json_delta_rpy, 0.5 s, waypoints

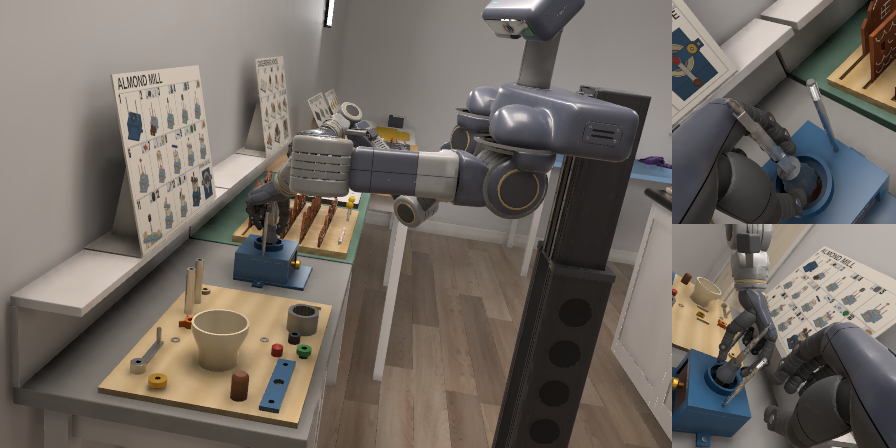R 471 -283 216, 22 48 -85, 31 79 53, 20, tips 15 30 124, 21 64 125, 4 64 125, -12 65 122, -28 67 109. L 515 -116 117, -5 -25 -97, -91 41 -5, 33, tips 14 -23 124, 24 -71 126, 7 -71 125, -10 -41 61, -22 -40 55. Base. Camera 272 1210 549, 7 -95 -29, -99 -11 13

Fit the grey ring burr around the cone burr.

{"right": {"position": {"x": -0.1, "y": 0.0, "z": 0.0}, "rotation": {"roll": -0.1, "pitch": 0.0, "yaw": 0.0}, "grip": 0.21, "thumb": {"thumb_x": 0.1, "thumb_y": -0.3, "thumb_z": 0.1}, "index": {"index_x": 0.0, "index_y": -0.1, "index_z": -0.7}, "middle": {"middle_x": 0.0, "middle_y": 0.8, "middle_z": -0.7}, "ring": {"ring_x": 0.0, "ring_y": -0.1, "ring_z": 0.0}, "little": {"little_x": 0.0, "little_y": 0.5, "little_z": -0.2}}, "left": {"position": {"x": 0.3, "y": -0.1, "z": 18.2}, "grip": 0.62, "thumb": {"thumb_x": 0.8, "thumb_y": 16.0, "thumb_z": 0.0}, "index": {"index_x": 0.0, "index_y": -15.5, "index_z": 0.0}, "middle": {"middle_x": 0.0, "middle_y": -15.0, "middle_z": 0.0}, "ring": {"ring_x": 0.0, "ring_y": 0.2, "ring_z": 4.3}, "little": {"little_x": 0.3, "little_y": 0.0, "little_z": 3.8}}, "base": {"forward": 0.1, "left": 0.0, "turn_left": 0.0}}
